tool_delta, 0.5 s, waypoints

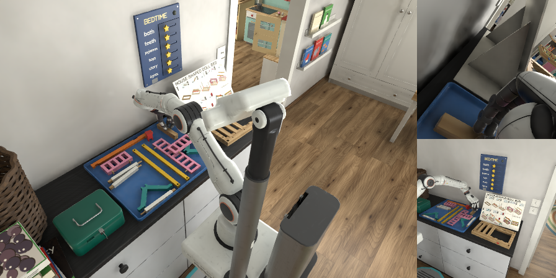R -214 1031 1258, 1 100 0, 71 0 70, 3, tips 20 54 177, 34 76 178, 9 82 178, -14 58 83, -31 58 75. Base. Camera 1086, 1 67 75, 100 -2 0

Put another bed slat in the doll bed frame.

R500500458500500499497t501510497i499497499m500496498r500502497l500502498 B500500500
